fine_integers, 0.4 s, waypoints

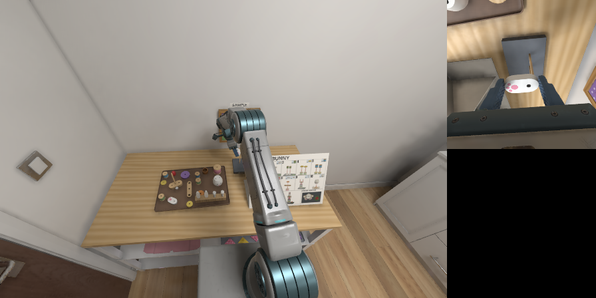R 687 20 929, -2 -33 -94, 100 -3 -1, 56. Base. Camera 5 145 1616, 71 -5 -70, -7 -100 0
68674,2043,92911,20692,20191,-3643,5642,0,0,0

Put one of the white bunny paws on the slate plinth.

69648,-72,91743,20590,20358,-3535,4667,-2,0,1
